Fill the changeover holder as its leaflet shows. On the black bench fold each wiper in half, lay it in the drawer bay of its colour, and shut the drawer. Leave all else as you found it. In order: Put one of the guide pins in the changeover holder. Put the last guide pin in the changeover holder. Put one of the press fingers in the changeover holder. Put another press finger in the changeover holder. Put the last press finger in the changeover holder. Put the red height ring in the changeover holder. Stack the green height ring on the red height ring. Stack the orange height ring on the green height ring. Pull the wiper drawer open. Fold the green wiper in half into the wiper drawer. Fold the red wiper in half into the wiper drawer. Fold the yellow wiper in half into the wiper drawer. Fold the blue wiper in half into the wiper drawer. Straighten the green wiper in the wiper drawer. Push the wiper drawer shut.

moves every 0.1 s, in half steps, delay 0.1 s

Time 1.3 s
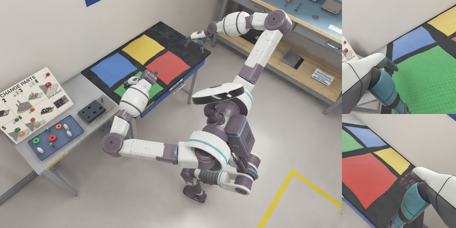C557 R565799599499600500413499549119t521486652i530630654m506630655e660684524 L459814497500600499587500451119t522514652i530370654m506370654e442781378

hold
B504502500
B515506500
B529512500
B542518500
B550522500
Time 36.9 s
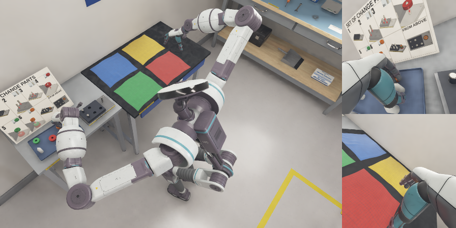C557 R524799604499600500413499549119t521486652i530630654m506630655e619684528 L352823428500600500596500472037t521470653i530413654m506413654e412784312

L500496500t500496500i500504500m500505500
hold
Lm500505500
Lt500497500i500504500m500505500
Li500504500m500505500
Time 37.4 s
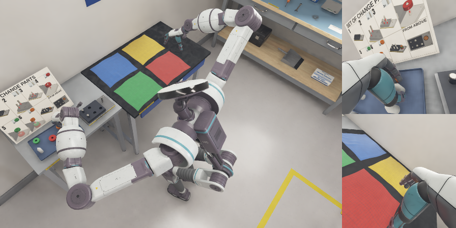C557 R524799604499600500413499549119t521486652i530630654m506630655e619684528 L352823428500600500596500472029t522467653i530417654m506419654e412784312

Lt500497500m500505500
Lt500497500i500504500m500505500
Lt500497500i500504500m500505500
Lt500497500i500504500m500505500
Lt500497500i500504500m500505500
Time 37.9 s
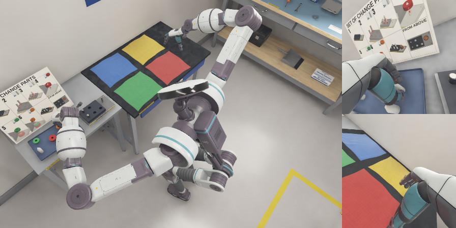C557 R524799604499600500413499549119t521486652i530630654m506630655e619684528 L352823428500600500596500472018t522463653i530423654m506427654e412784312

Lt500497500i500504500m500502500
Lt499502500i500504500m500500499
Li500504500m500499499
Li500504500
Li500504500
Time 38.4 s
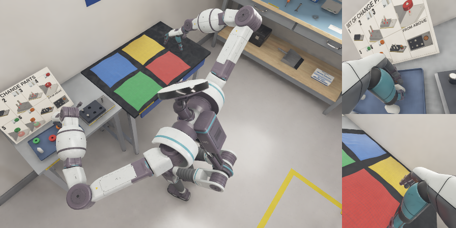C557 R524799604499600500413499549119t521486652i530630654m506630655e619684528 L352823428500600500596500472015t521464653i530429654m506427654e412784312

Li500505500
Li500505500
Lt501496499i500501499
Lt501491498i500503498m500502499
Lt501490498i500503498m500503499
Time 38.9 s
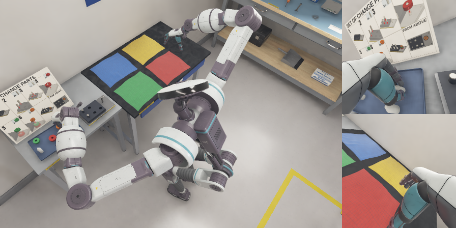C557 R524799604499600500413499549119t521486652i530630654m506630655e619684528 L352823428500600500596500472012t521463653i530434654m506427654e412784312

hold
Lt500491498i499505498m501505498
Lt500491498i499506498m501506498
Lt500491498
Lt500490498
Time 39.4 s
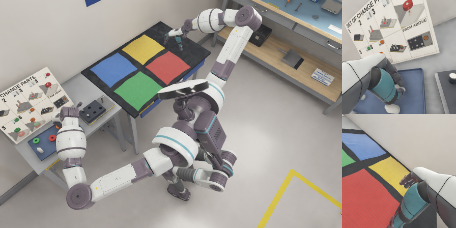C557 R524799604499600500413499549119t521486652i530630654m506630655e619684528 L352823428500600500596500472008t522460652i529436653m506427654e412784312

Lm500506498
L500498500m500507497
L500490500
L500480500
L502466500
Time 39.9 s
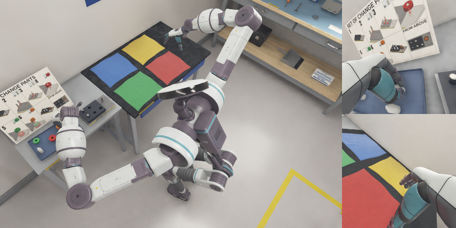C557 R524799604499600500413499549119t521486652i530630654m506630655e619684528 L352821428500600500596500473007t522459653i529436653m505427655e412784312

L502454500
L502442502
L504436504e492474510
L516446511e491474512
L527460521498500500500
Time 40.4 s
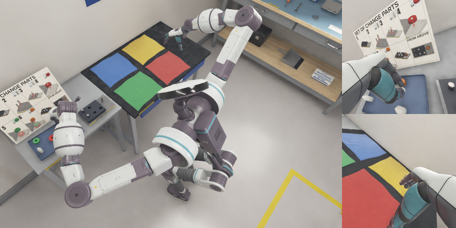C557 R524799604499600500413499549119t521486652i530630654m506630655e619684528 L353808429500600500596500473007t522459653i529436653m505427655e411780313

L543478532496500498500
L550492540494500498500
L556498545494500500500
L558500547494502500500
L558500545t500488497m501508497e484494541
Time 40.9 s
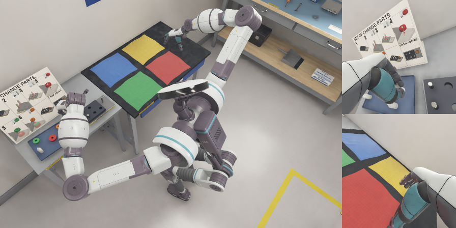C557 R524799604499600500413499549119t521486652i530630654m506630655e619684528 L365804438500600496596499473007t522459653i529436653m505427655e408778321

L558500545496500498500i500505499m501509497e484492541
L558498543494500500500t500486496i500506498m501509496
L560500545494500500500t500485495i500507497m501510495
L560502547494500498500t500484495
L558502545494500498500
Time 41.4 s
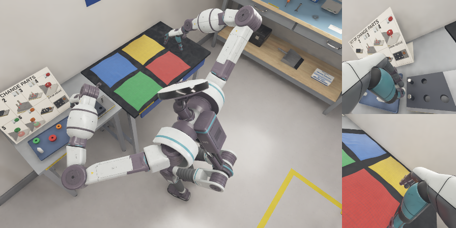C557 R524799604499600500413499549119t521486652i530630654m506630655e619684528 L381804449500600492596498472005t522459653i530438653m505428655e404777333

L552506540i499505498e488496554
L546512536496500500500e490498546
L533524523e495506530
L517536513
L504538502
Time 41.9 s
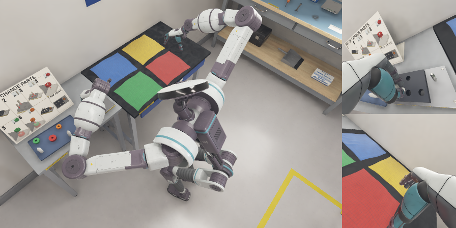C557 R524799604499600500413499549119t521486652i530630654m506630655e619684528 L392808458501599489596496473005t521458653i529438653m506427655e401778345

L500528500
L498516500
hold
L500500500i500504499m501511495
hold
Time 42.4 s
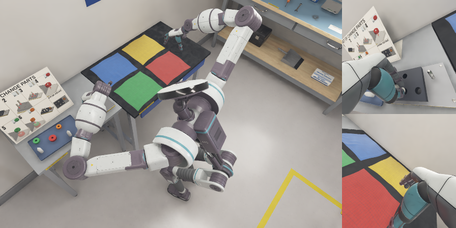C557 R524799604499600500413499549119t521486652i530630654m506630655e619684528 L392813458501599489596496473005t521458653i529438653m506427655e401781345

hold
L500502500
L500506502
L500508502
L500508500
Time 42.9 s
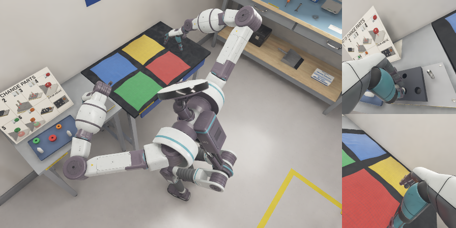C557 R524799604499600500413499549119t521486652i530630654m506630655e619685528 L392813458501599489596496473005t521458653i530438653m506427655e401781345

L500508500
L500508500
L500510500
L500510500
L500510500
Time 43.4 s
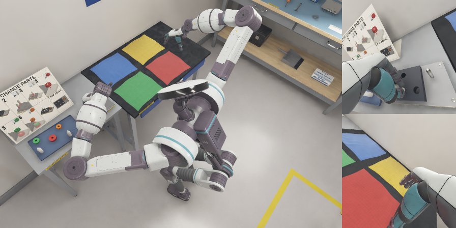C557 R524799604499600500413499549119t521486652i530630654m506630655e619685528 L392816458501599489596496473005t521458653i530438653m506427655e401782345

L500510500
L500510500
L500510500
L500510500
L500510500
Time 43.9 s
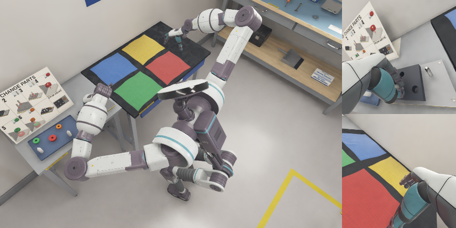C557 R524799604499600500413499549119t521486652i530630654m506630655e619685528 L392818458501599489596496473005t521458653i530438653m506427655e402784345

L500510500i500503499m501512495
L500510500
L500510500
L500508500
L502506500
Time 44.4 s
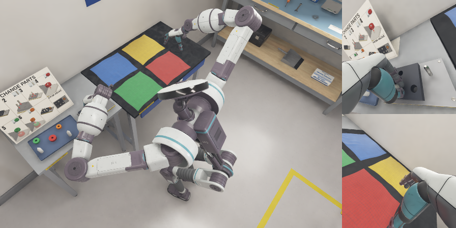C557 R524799604499600500413499549119t521486652i530630654m506630655e619685528 L392821458501599489596496473005t521458653i530439653m506427655e402785344

L500500500
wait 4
Lt500485495i500502499m501513494
Lm501512494
Lt500493498i500501499m500506497
Lt500501500i499500500m499500500
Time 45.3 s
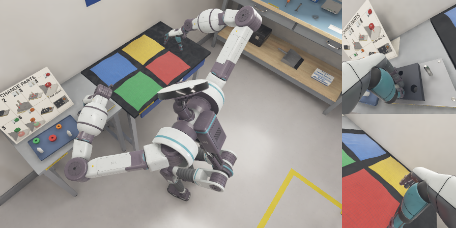C557 R524799604499600500413499549119t521486652i530630654m506630655e619685528 L392821458501599489596496473005t521458653i530438653m506427655e402785344

L502500500i500499500m500499500
Lt500501500
Li500498500m501499500
Lt500502500i500497501m500499500
Lt500505500i500492501m500495500
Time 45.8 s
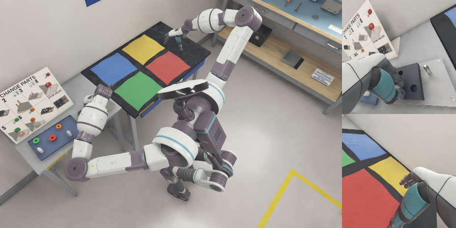C557 R524799604499600500413499549119t521486652i530630654m506630655e619685528 L393821458501599489596496473009t521460653i530438653m506425655e402785344

Lt500509500i500482501m500491499
Lt500507500i500479500m500493499
Lt500503500i500478500m500497499
Lt500499500i500484500
Lt500498500m500501500
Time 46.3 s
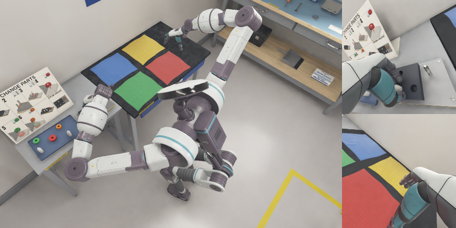C557 R524799604499600500413499549119t521486652i530630654m506630655e619684528 L393820458501599489596496472031t521468653i530417653m506417654e402785344

Li500495501
Li500499501
Li500501501
Li500503501
Li500504501
Li500505501
Li500506501
Lt500503500i500502500m500496500
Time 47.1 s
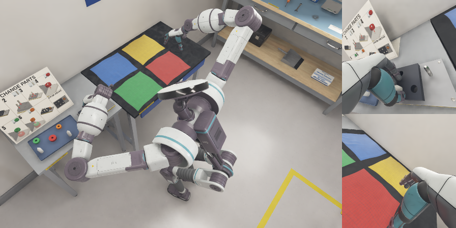C557 R524799604499600500413499549119t521486652i530630654m506630655e619684528 L392820458500599489596497473031t521466653i530412655m506418654e402785344

L500498498i500502500
L500486498m500497500
L500466500
L500452500i500500499
L496444496
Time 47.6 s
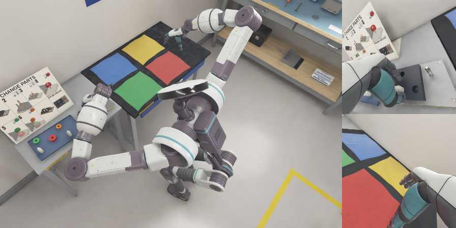C557 R523799604499600500413499549119t521486652i530630654m506630655e619685528 L392817458501599489596496472034t521469653i530415655m506414654e402784345

L492444490e498468498
L481456477500500500500
L470472463502500500500
L460488450504500500500
L454494444506500500500
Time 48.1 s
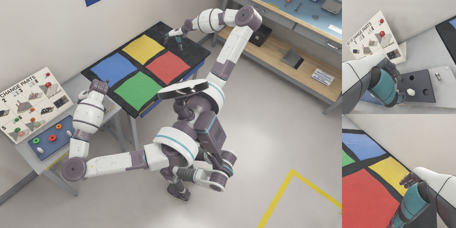C557 R524799604499600500413499549119t521486652i530630654m506630655e619684528 L389805454501599489596496473034t521469653i530415654m506414654e402778341

L455500442e519498429
L455500442504500500500e521496429
L453498442506500502500e523498433
L453500442e525500431
L453500442504500500500
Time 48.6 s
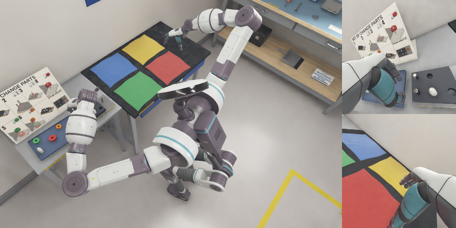C557 R524799604499600500413499549119t521486652i530630654m506630655e619685528 L377804439500600494596498472034t521469653i530415654m506414654e407778323

L453500442504500500500
L455502440506500500500
L455502442
L460510450504500502500
L468522461504500500500
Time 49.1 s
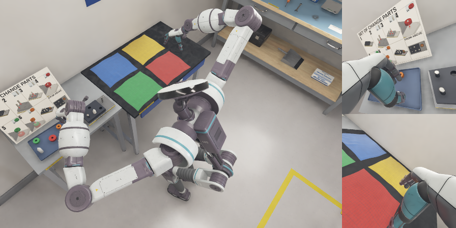C557 R524799604499600500413499549119t521486652i530630654m506630655e619684528 L365804424500600498596499472034t521469653i530415654m506414654e414778308

L477540473e519506467
L487556485e513510481
L496560494e509512488
L500556498
L500542500
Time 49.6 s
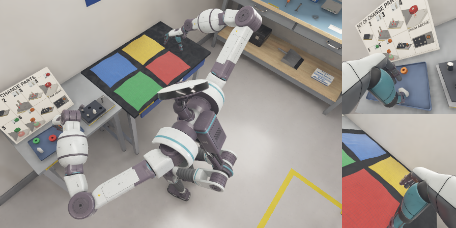C557 R524799604499600500413499549119t521486652i530630654m506630655e619685528 L359815418501600499596499472034t521469653i530415654m506414654e418781302

L500532500
L500516500
hold
hold
hold
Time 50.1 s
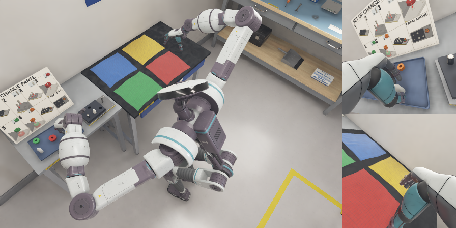C557 R524799604499600500413499549119t521486652i530630654m506630655e619685528 L360822418500600500596499472034t521469653i530415654m506414654e418783301

L500500502t500498500i500502500m500503500
L502500502t500496500i500504500m500505500
Lm500505500
Lt500496500i500504500m500505500
Lt500497500i500504500m500505500
Lt500497500i500504500m500505500
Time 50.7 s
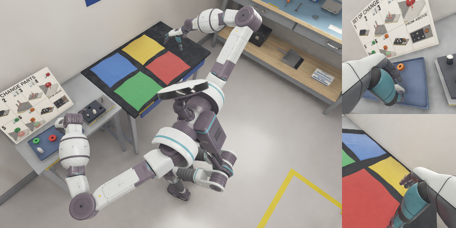C557 R524799604499600500413499549119t521486652i530630654m506630655e619685528 L360822418500600500596499472025t521465653i530419654m506420654e418783301

Lt500497500i500504500m500505500
Lt500497500i500504500m500505500
Lt500497500i500504500m500505500
Lt500496500i500504500m500502500
Lt500501500i500504500m500500499
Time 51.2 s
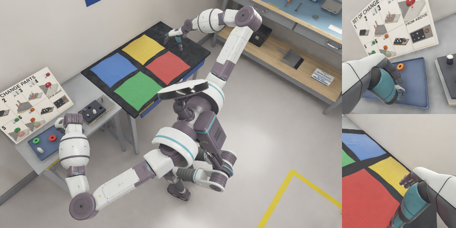C557 R524799604499600500413499549119t521486652i530630654m506630655e619685528 L360822418500600500596499472015t521462653i530426654m506427655e418783301

Li500504500m500499499
Li500504500
Li500505500
Li500505500
Li500505500
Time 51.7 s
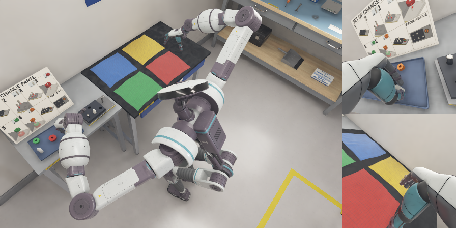C557 R524799604499600500413499549119t521486652i530630654m506630655e619685528 L360822418500600500596499472014t521463653i530432655m506426654e418783301

Lt500493499i500503499m500502500
Lt501487497i500506497m500504499
Lt501489498i500504498
Lt501491498i500504498m501505498
Lt500491498m501506498
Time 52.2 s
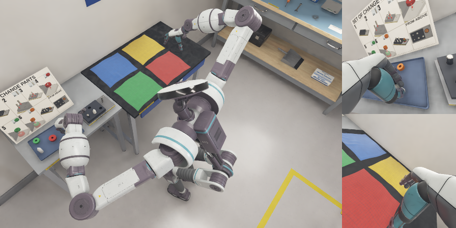C557 R524799604499600500413499549119t521486652i530630654m506630655e619685528 L360822418500600500596499472006t522458652i530437653m505426655e418783301

Lt500490497i500505498m501508497
hold
Lt500489497
Lm500509497
hold
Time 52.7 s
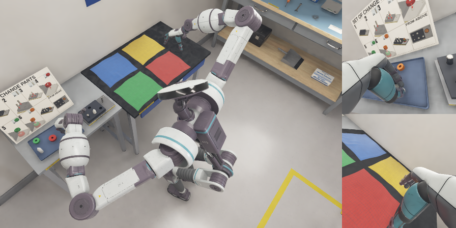C557 R524799604499600500413499549119t521486652i530630654m506630655e619685528 L360822418500600499596499472004t522457653i530439652m506426655e418783301

Lt500488496
Lm501510496
L500498500t500487496i499504499
L500490500
L500480500m501511495
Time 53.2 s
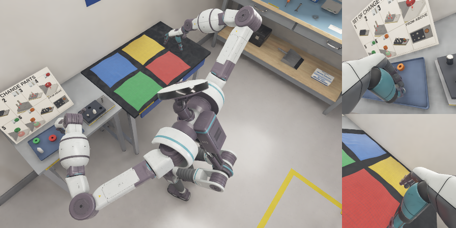C557 R524799604499600500413499549119t521486652i530630654m506630655e619685528 L360822418500600499596499472004t522457652i530439653m505426655e418783301

L500466500t500486496
L502454500i500505498
L500442500t500485495m501511495
L502436502t500484495m501512495
L508440508e489478514
